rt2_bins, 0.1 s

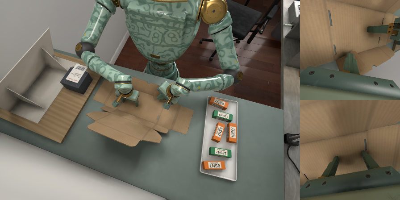R 459 -45 15, 1 0 -100, -1 -100 0, 70. L 393 104 42, -3 -50 -86, -30 -82 49, 0. Base. Camera 765 210 820, -40 -17 -90, -33 94 -4

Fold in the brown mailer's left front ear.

0 128 128 128 128 128 128 93 130 136 131 126 134 136 254 128 128 128
